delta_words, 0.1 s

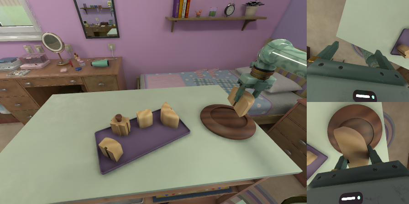R 421 350 432, -1 100 -1, 100 1 -6, 56. L -536 259 166, 0 100 0, 94 0 34, 110. Base. Camera 1372, 0 65 76, 100 0 0

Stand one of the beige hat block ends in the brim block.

R right 39 down 24 away 9 ccw 4 tipright 1 close 10 L right 0 B500500500
